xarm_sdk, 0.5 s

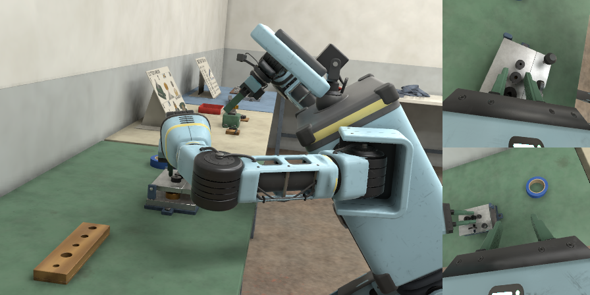R 433 -217 243, 64 1 -77, 1 -100 -1, 60. L 533 6 79, 11 -63 -77, -98 -18 1, 34. Base. Camera 264 1355 473, 11 -97 -22, -99 -14 9
right.set_servo_cartesian([433.4, -217.4, 243.1, -179.5, -39.8, 0.2])
right.set_gripper_position(463)
left.set_servo_cartesian([532.9, 5.8, 79.4, 179.3, -39.9, -79.3])
left.set_gripper_position(263)
base.move(0.0, 0.0, 0.0)

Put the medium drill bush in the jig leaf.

right.set_servo_cartesian([433.3, -217.4, 243.2, -179.5, -39.8, 0.2])
left.set_servo_cartesian([531.5, 10.6, 97.5, 179.9, -40.0, -77.7])
base.move(0.0, 0.2, 0.0)
